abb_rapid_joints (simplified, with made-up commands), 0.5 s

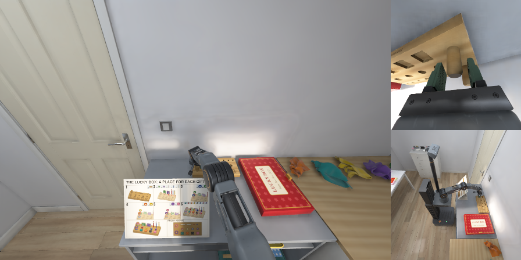R joints -16 69 54 -15 41 -140, 707 157 77, 34 -8 -94, 23 97 0, 46. Torso joints 578. Base. Camera 29 167 808, 85 1 -53, 1 -100 0
MoveAbsJ [-16.4,68.7,53.7,-15.1,40.8,-140.4], v10, fine, tool0;
g_MoveTo 45.8;
Set_torso [577.8];
Set_base [0.0,0.0,0.0];

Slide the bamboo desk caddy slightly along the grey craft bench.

MoveAbsJ [-16.4,71.2,52.3,-15.5,39.7,-139.9], v40, fine, tool0;
g_MoveTo 37.0;
Set_base [0.1,0.0,0.0];
